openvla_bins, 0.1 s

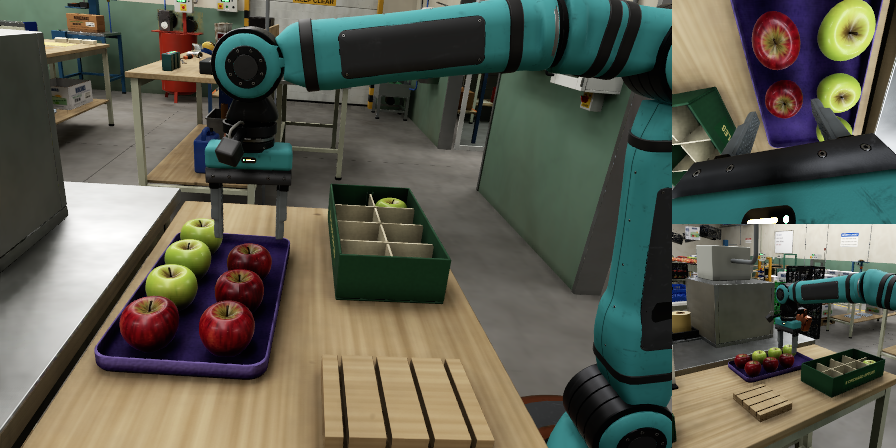R -122 6 704, -7 92 39, -99 -3 -12, 73. Camera 1238, 8 -92 -39

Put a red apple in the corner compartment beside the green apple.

128 133 130 128 129 130 169
